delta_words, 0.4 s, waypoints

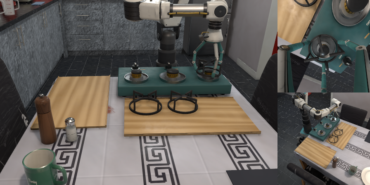R 342 450 1173, 0 100 0, -8 0 100, 111, tips 0 -61 199, 54 32 199, -53 31 199. Base. Camera 549, 0 44 90, 100 -1 0

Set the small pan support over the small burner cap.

R right 1 down 22 cw 1 close 15t500521499i471483498m528483498 B500500500
